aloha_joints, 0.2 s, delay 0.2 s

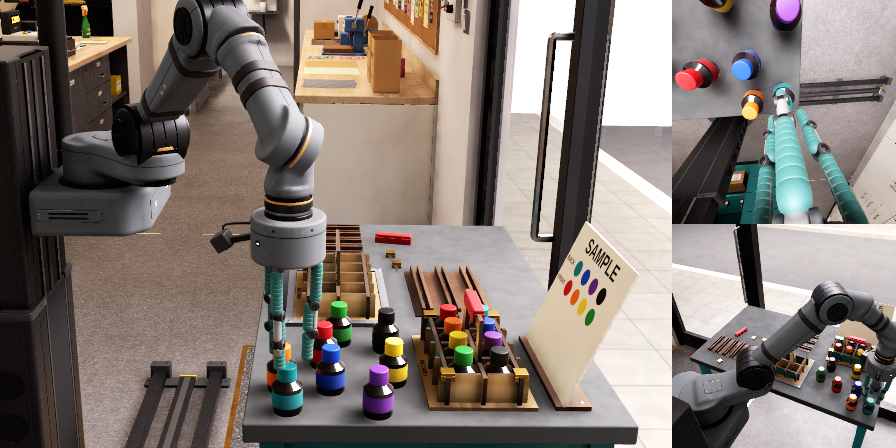R joints 44 10 41 91 -15 57 -109, 409 -441 92, -1 1 -100, 64 -77 -1, 40. Torso joints 807. Base. Camera 442 -1533 620, 3 95 -30, 100 -2 2
[0.770, 0.181, 0.716, 1.592, -0.264, 0.988, -1.909, 0.31, 0.807, 0.000, 0.000, 0.000]

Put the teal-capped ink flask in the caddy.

[0.762, 0.192, 0.766, 1.613, -0.244, 0.895, -1.879, 0.17, 0.807, 0.000, 0.000, 0.000]
